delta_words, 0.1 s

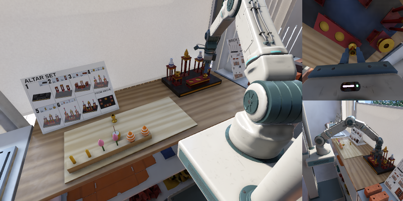R 348 466 935, 0 100 0, 42 0 91, 21. Base. Camera 587, -4 60 80, 100 6 0

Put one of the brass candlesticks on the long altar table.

R down 3 close 4 B500500500
